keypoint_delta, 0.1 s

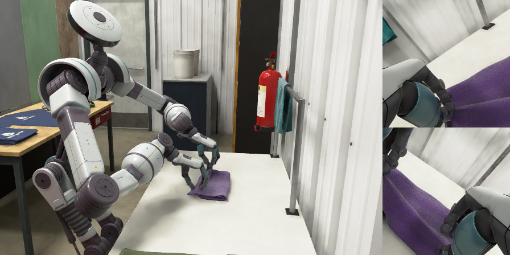R 29 656 1432, 21 98 -3, 97 -21 -12, 23, tips 21 37 153, 30 79 154, 6 79 154. L 94 626 1617, 13 99 -2, -98 13 13, 0, tips 22 -55 151, 33 -65 154, 6 -65 152. Base. Camera 1502, 0 26 97, 100 0 0

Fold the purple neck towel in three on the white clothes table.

R495490500492504503520495499t500492500i500508500m500509500 L503494500t503476488i496517492m501508496 B500500500
